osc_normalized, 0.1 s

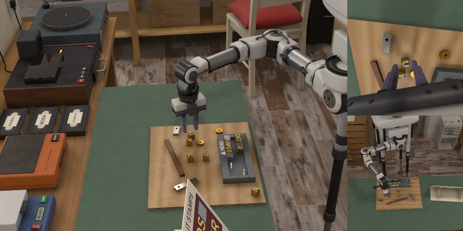R 665 -265 57, -1 0 -100, -100 -8 1, 32. Base. Camera 1080 1266 1150, -19 -81 -55, -96 26 -5

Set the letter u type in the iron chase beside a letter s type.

[-0.003, 0.000, -0.016, 0.000, 0.000, 0.000, 0.41, 0.000, 0.000, 0.000]
